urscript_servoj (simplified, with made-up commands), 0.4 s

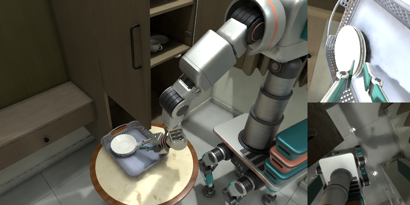R joints 106 51 -88 139 -109 112 -128, 329 -218 1110, 0 0 -100, 0 -100 0, 144. L joints 4 51 -81 71 -22 -71 83, 309 602 560, 65 50 -58, -46 -35 -82, 20. Torso joints 366. Camera -497 954 1588, 68 -37 -63, -48 -88 0
right: servoj([1.8472, 0.8939, -1.5287, 2.4332, -1.9021, 1.9598, -2.2336])
right: rq_move(0)
left: servoj([0.0650, 0.8984, -1.4164, 1.2442, -0.3894, -1.2328, 1.4507])
left: rq_move(220)
set_torso([0.366])

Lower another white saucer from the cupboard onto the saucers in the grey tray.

right: servoj([1.8478, 0.8941, -1.5283, 2.4327, -1.9015, 1.9602, -2.2345])
left: servoj([-0.0258, 1.0910, -1.3820, 1.6572, -0.2662, -1.4747, 1.4173])
